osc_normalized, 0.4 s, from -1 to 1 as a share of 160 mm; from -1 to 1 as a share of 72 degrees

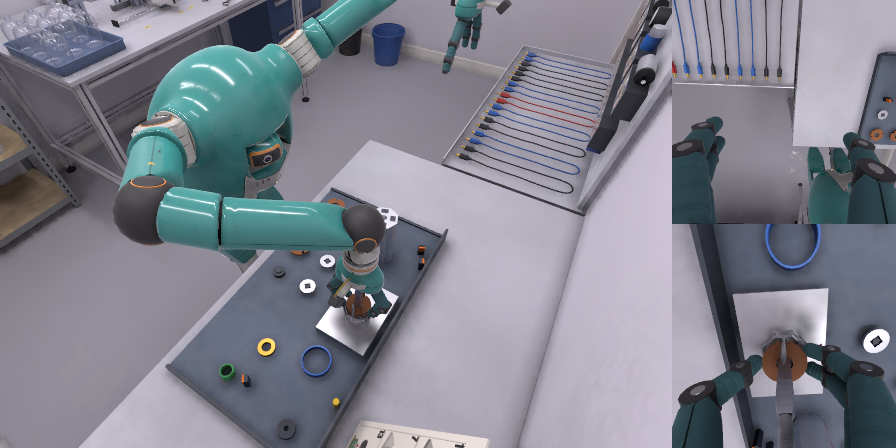R 568 -240 60, -1 1 -100, -100 0 1, 44, tips 0 -31 145, 12 29 146, -12 30 147. L 485 348 301, 0 0 -100, 0 -100 0, 126, tips 0 75 145, 12 -74 147, -12 -74 147. Base. Camera 748 -564 728, -38 54 -76, 83 55 -2

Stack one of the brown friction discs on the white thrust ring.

[0.000, 0.000, 0.000, 0.000, 0.000, 0.000, 0.13, 0.000, -0.039, 0.000, 0.000, 0.031, 0.001, 0.000, 0.029, 0.001, 0.000, 0.000, 0.000, 0.000, 0.000, 0.000, -1.00, 0.000, 0.000, 0.000, 0.000, 0.000, 0.000, 0.000, 0.000, 0.000, 0.000, 0.000, 0.000]
